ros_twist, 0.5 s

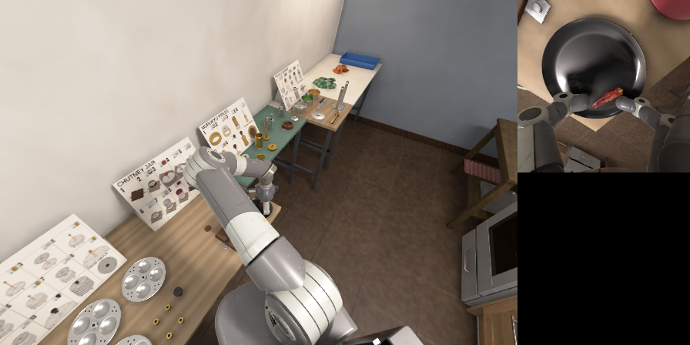R 572 -189 12, 0 0 -100, 94 -35 0, 38, tips 0 -33 158, 30 125 157, 0 29 160, -30 125 157. Base. Camera 11 122 975, 61 -30 -74, -44 -90 0

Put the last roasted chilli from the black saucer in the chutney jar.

twist: {linear: {x: -0.004, y: 0.003, z: -0.007}, angular: {x: 0.00, y: 0.00, z: 0.00}}
gripper: {position: 0.023}
thumb: {thumb_x: 0.000, thumb_y: 0.009, thumb_z: 0.000}
index: {index_x: 0.000, index_y: 0.000, index_z: 0.000}
middle: {middle_x: 0.000, middle_y: -0.014, middle_z: 0.000}
ring: {ring_x: 0.000, ring_y: 0.000, ring_z: 0.000}
cmd_vel: {linear: {x: 0.000, y: 0.000}, angular: {z: 0.000}}
